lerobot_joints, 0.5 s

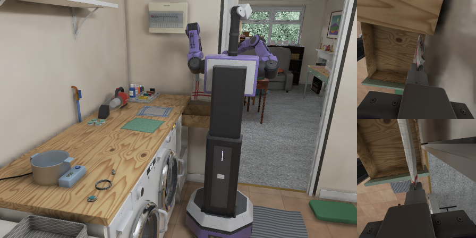R joints 128 -15 41 70 -6 -75 -21, 511 76 1071, 0 0 -100, 100 5 0, 3. L joints 151 12 -2 103 2 -55 108, 501 311 1073, 0 0 -100, 100 5 0, 2. Torso joints 838. Base. Camera -1744 -109 1509, 91 24 -33, 26 -97 1
{"right_j1.pos": 127.7, "right_j2.pos": -14.6, "right_j3.pos": 41.5, "right_j4.pos": 69.6, "right_j5.pos": -6.0, "right_j6.pos": -75.2, "right_j7.pos": -21.5, "right_grip.pos": 3, "left_j1.pos": 150.7, "left_j2.pos": 11.7, "left_j3.pos": -2.4, "left_j4.pos": 103.1, "left_j5.pos": 2.5, "left_j6.pos": -55.2, "left_j7.pos": 107.7, "left_grip.pos": 3, "t1.pos": 838.1, "forward.pos": 0.0, "left.pos": 0.0, "turn_left.pos": 0.0}

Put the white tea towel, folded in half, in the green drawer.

{"right_j1.pos": 127.1, "right_j2.pos": -14.6, "right_j3.pos": 41.4, "right_j4.pos": 69.5, "right_j5.pos": -6.6, "right_j6.pos": -74.8, "right_j7.pos": -21.4, "right_grip.pos": 3, "left_j1.pos": 150.2, "left_j2.pos": 11.9, "left_j3.pos": -2.2, "left_j4.pos": 103.0, "left_j5.pos": 1.9, "left_j6.pos": -54.8, "left_j7.pos": 107.8, "left_grip.pos": 4, "t1.pos": 814.8, "forward.pos": -0.1, "left.pos": 0.0, "turn_left.pos": 0.0}
